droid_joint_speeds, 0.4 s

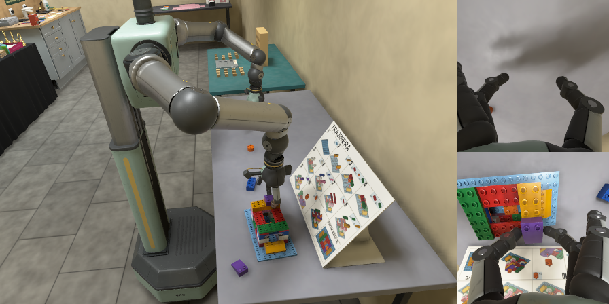R joints 98 69 -121 109 -67 -4 34, 430 -397 856, -2 2 -100, -8 100 2, 33, tips 0 -27 144, 23 87 141, 0 24 145, -23 87 141. L joints 78 49 -100 103 -73 -13 -13, 475 259 820, 0 1 -100, 92 39 1, 76, tips 0 48 145, 23 -102 129, 0 -46 146, -23 -101 131. Torso joints 761. Base. Camera 273 -1119 1558, 3 82 -57, 100 -7 -6

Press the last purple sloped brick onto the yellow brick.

[0.04, 0.02, 0.02, 0.03, -0.05, 0.02, 0.01, 0.64, 0.000, -0.004, 0.001, 0.000, 0.027, -0.021, 0.000, 0.005, 0.002, 0.000, 0.027, -0.021, 0.00, 0.00, 0.00, 0.00, 0.00, 0.00, 0.00, 0.40, 0.000, 0.000, 0.000, 0.000, 0.000, 0.000, 0.000, 0.000, 0.000, 0.000, 0.000, 0.000, 0.000, 0.000, 0.000, 0.000]
